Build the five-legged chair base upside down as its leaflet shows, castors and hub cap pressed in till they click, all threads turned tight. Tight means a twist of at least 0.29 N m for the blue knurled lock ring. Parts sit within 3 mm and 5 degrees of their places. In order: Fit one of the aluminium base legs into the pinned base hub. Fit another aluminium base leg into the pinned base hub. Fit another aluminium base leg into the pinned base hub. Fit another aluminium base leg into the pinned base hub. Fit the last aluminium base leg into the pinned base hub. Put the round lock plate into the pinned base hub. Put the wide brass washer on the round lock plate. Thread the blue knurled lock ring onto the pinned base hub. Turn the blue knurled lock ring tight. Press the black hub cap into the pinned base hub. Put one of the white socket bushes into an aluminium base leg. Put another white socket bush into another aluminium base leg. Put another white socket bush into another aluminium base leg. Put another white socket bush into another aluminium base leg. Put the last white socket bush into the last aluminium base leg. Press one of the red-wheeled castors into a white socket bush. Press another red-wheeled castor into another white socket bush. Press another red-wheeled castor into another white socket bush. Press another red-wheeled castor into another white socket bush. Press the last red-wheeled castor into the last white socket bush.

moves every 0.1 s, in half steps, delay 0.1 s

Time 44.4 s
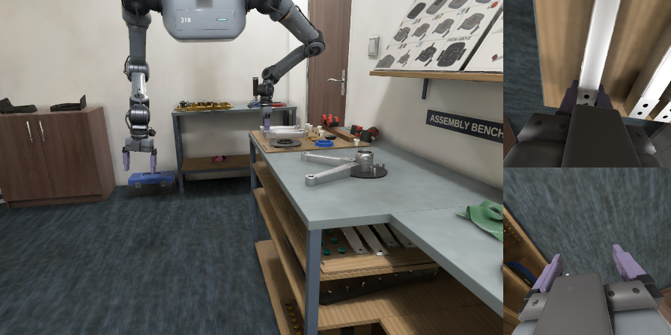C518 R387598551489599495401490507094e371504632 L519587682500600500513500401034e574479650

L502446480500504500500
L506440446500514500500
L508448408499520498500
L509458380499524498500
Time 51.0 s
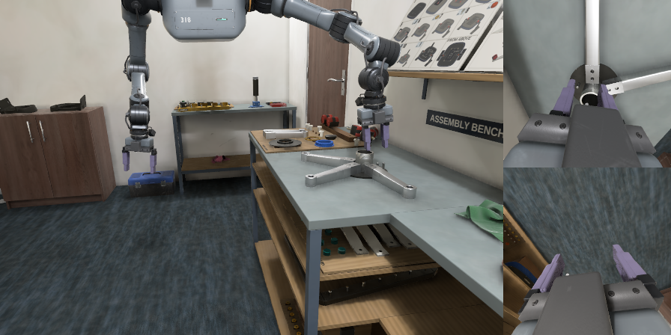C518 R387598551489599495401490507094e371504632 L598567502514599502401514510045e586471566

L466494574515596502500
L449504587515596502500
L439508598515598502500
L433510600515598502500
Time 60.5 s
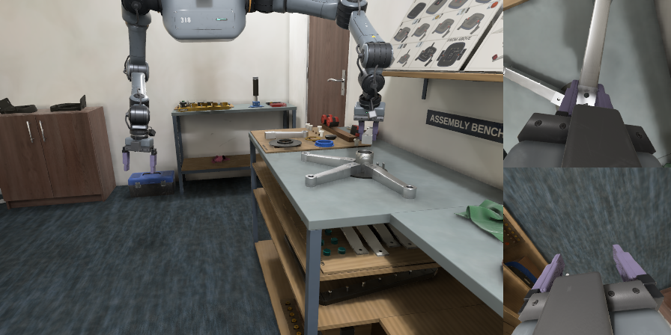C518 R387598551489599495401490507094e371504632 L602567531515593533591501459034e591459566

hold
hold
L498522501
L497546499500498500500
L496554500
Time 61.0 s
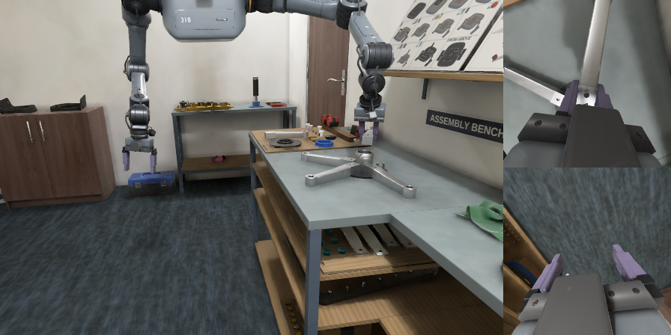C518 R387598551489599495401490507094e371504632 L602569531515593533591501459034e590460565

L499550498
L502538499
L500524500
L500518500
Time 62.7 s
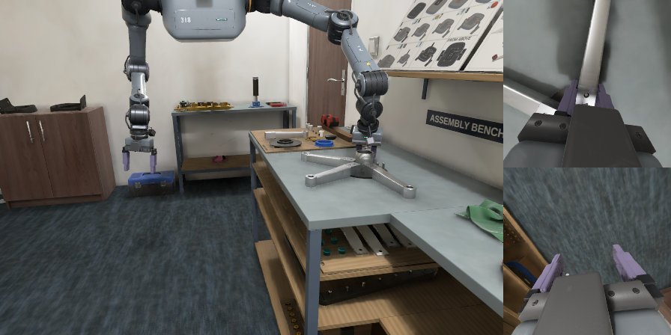C518 R387598551489599495401490507094e371504632 L601588531514593533591501459044e581472559

L500496500500500500500
L498474501
L496448505
L484434524
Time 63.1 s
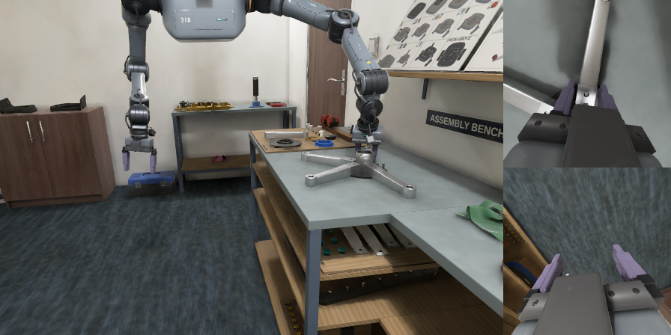C518 R387598551489599495401490507094e371504632 L601586531514593533591500459045e583470560

L466436550501504502500
L446452579501506502500
L432470598500508500500
L428480610498510501500
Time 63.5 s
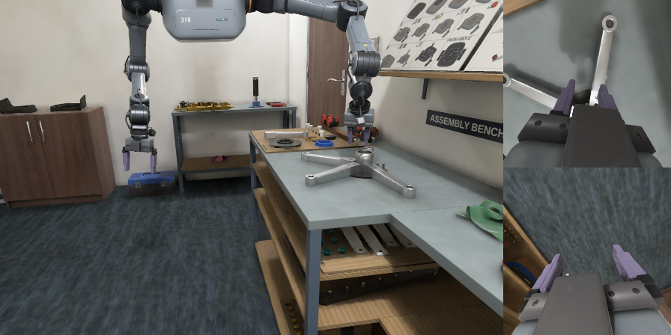C518 R387598551489599495401490507094e371504632 L594572541515593533590501457045e593460573

L429484612498512501500
L434488613496514498500
L436494612495516496500
L438498615494516494500
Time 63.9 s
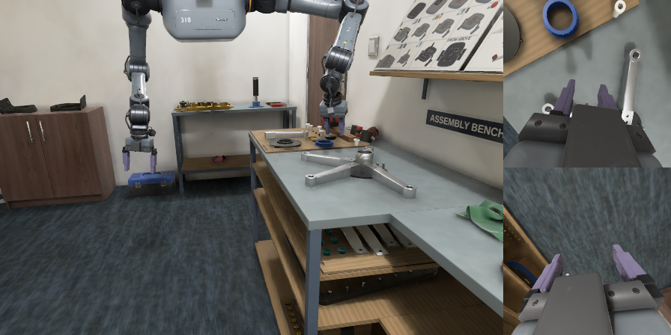C518 R387598551489599495401490507094e371504632 L579568565519594528586498449045e599455589

L441500616494518494500
L444502614493520493500
L444504614492520491500e499512517
L441504613495520492500
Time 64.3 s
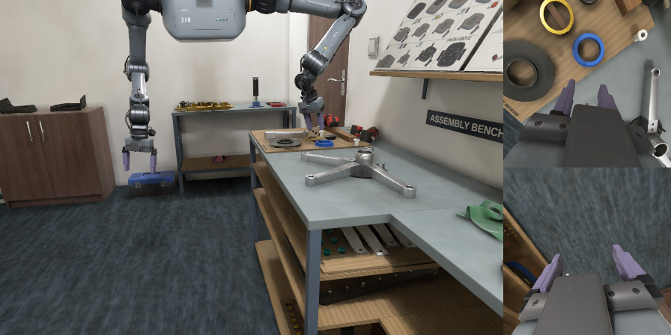C518 R387598551489599495401490507094e371504632 L566568591528594520577491437045e600455599

L437502609496524493500
L430502606500530493500
L424500600503534493500
L410500590508540497500
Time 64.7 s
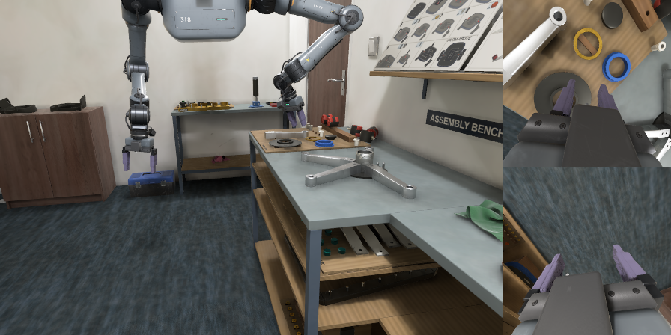C518 R387598551489599495401490507094e371504632 L551569616537592512563485424045e597465599

L404500584513546499500
L404498580516548499500
L403496564517546501500
L420498546517538501500
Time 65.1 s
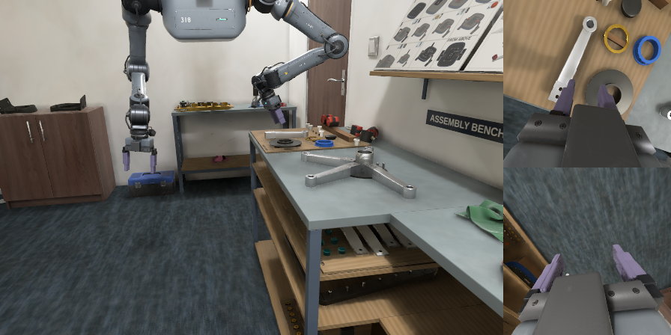C518 R387598551489599495401490507094e371504632 L530569635541591507534491406045e585487605

L446498530513528501500
L474498514506516501500e478524507
Le492510495
hold
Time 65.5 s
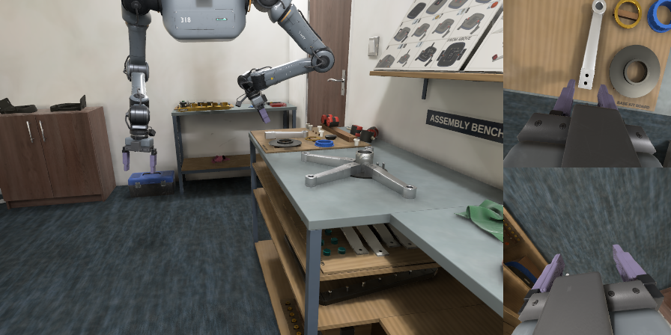C518 R387598551489599495401490507094e371504632 L517568642542591506513501401045e576498612

hold
L511522502
L521544503
L523552502
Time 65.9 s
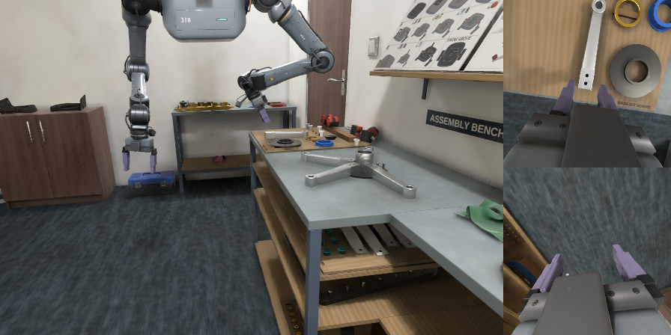C518 R387598551489599495401490507094e371504632 L518570643542591506512500401045e576498611

L523550502
L521546503
L521542503
L515532502
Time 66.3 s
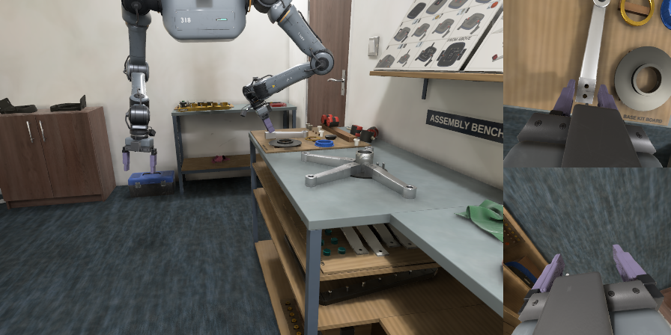C518 R387598551489599495401490507094e371504632 L523581643542591505512500401045e574500605

L510522501
L506512501
hold
hold
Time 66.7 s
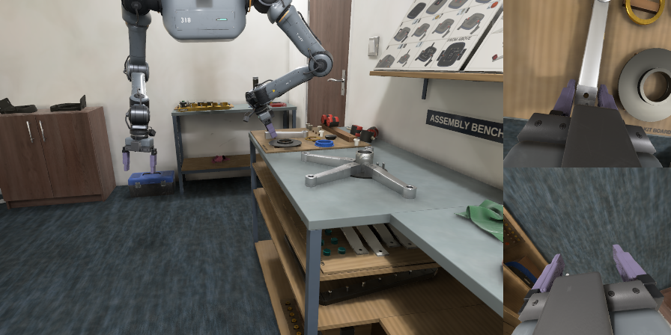C518 R387598551489599495401490507094e371504632 L526586643542591506513500401045e572502601

L498500501499500498460
L498500501499500498460
L500500500500500500460
hold
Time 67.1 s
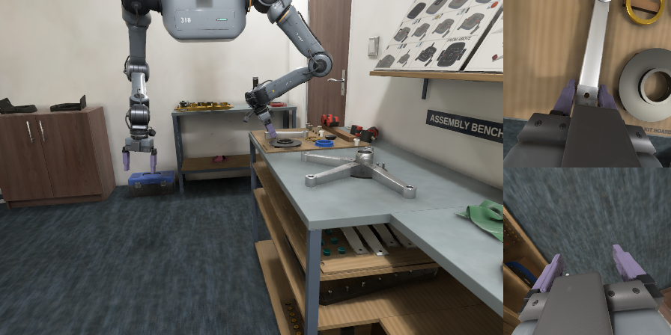C518 R387598551489599495401490507094e371504632 L526586644542590505513500401045e572502601

hold
L500500500500500500490
L500500500500500500490
L500500500500500500490
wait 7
L498498501
hold
hold
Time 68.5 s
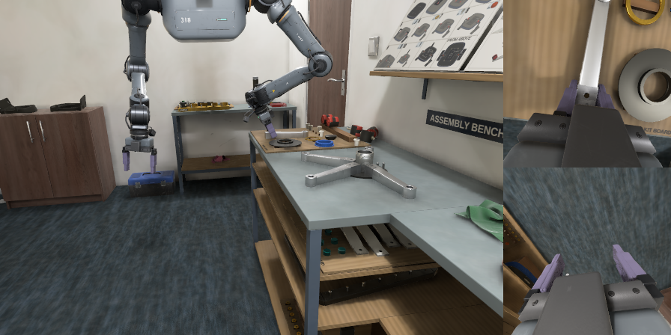C518 R387598551489599495401490507094e371504632 L526586643542590505513500401038e572502601

L500500500
hold
L500494500
L502472496
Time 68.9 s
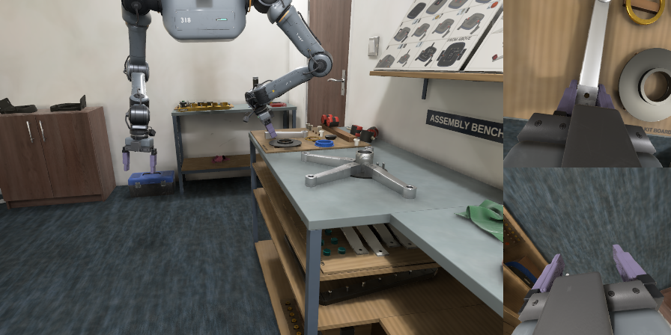C518 R387598551489599495401490507094e371504632 L526586643542590505513500401038e572502601

L509450487
L529448456500504500500
L551460420500506500500e561432485
L566474399500506500500
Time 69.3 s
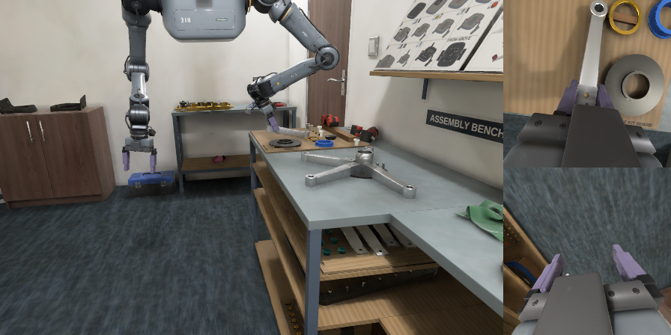C518 R387598551489599495401490507094e371504632 L530577637542591505511500401038e579495603

L575482391498508497500
L578486384494514494500
L570490389495512496500
L553492412498510497500
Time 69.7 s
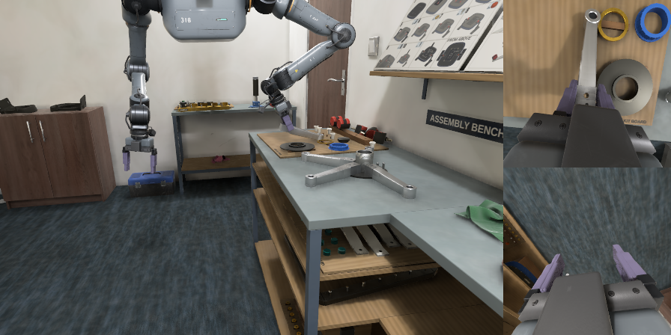C518 R387598551489599495401490507094e371504632 L545573614541591505509501400038e592476602

L541494434e516464533
L534492434495510496500e502488522
L531492419e498506511
L538488393492516495500e498510489
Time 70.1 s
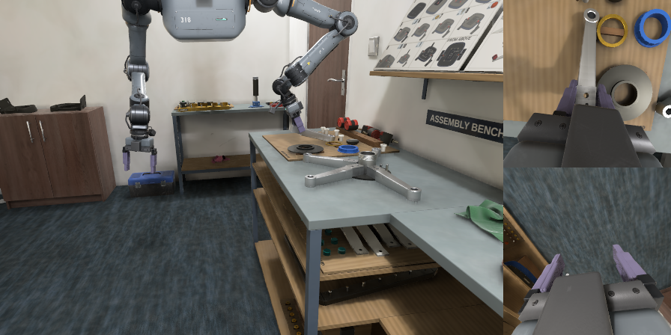C518 R387598552489599495401490507094e371504632 L555573605540591507510504401038e597466610

L550486366
L559486354490520495490
L559486358489520498490
L560492386493518500490
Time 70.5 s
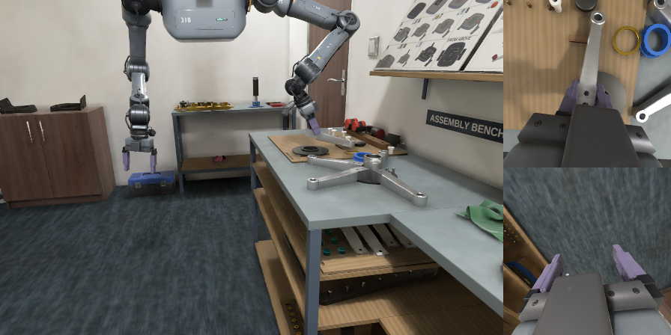C518 R387598550489599495401490507094e371504632 L568571580542591503504502400034e597466606

L567494396496514498490
L570494394498508497490
L567492393499506498500
L567494396499506498500
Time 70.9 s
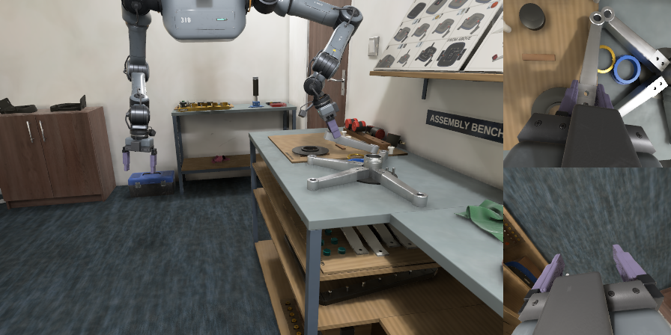C518 R387598551489599495401490507094e371504632 L583570556542591498496500400034e598463602

L571492391498506497500
L559492410498506497500
L541494434e496500467
L530496450499504498500e499480451
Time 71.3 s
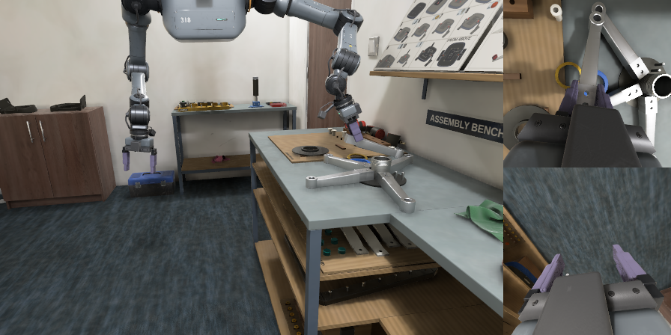C518 R387598551489599495401490507094e371504632 L596569536542591497493500400034e597466596

L530494450e501470445
L533492448497506499500e498466444
L535494447e496464441
L536494444498506497500e490468435
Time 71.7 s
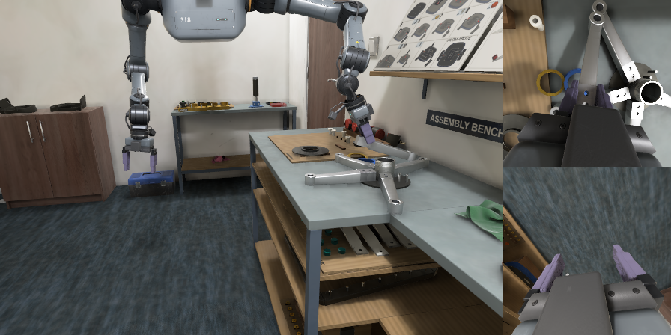C518 R387598551489599495401490507094e371504632 L603569526541591497491500400034e597460584

L536492441e486466433
L534490445e484472441
L531490452498504497500e485480455
L519494471e490490473
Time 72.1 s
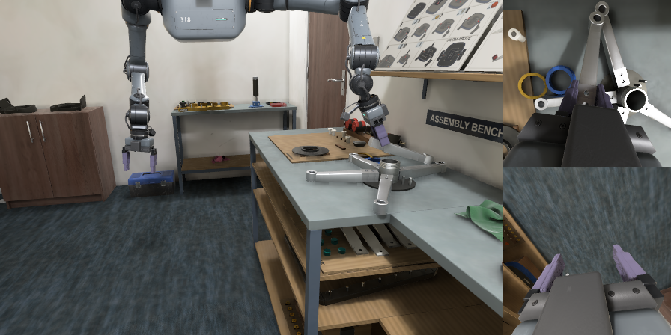C518 R387598551489599495401490507094e371504632 L611568514541591496490500400034e594453570

hold
hold
L502498499496504498500
hold
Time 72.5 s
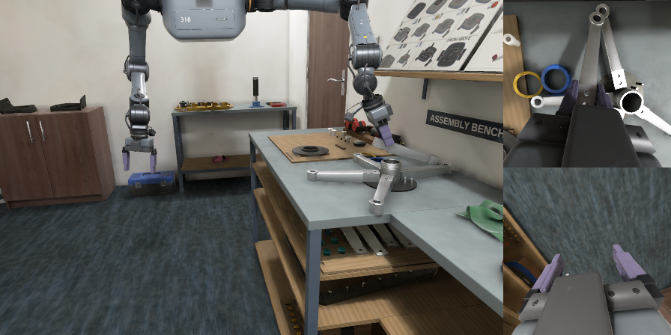C518 R387598551489599495401490507094e371504632 L612568512542591496489500401034e593452567

hold
L482488502
L461478510
L445474521
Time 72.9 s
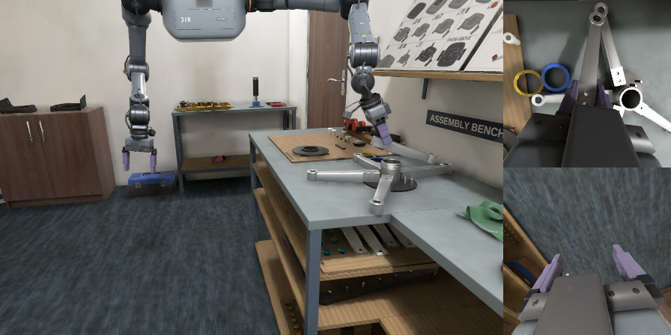C518 R387598551489599495401490507094e371504632 L609566512542591494488499401034e594451568

L438472525
L446476520
L465482515
L484490508
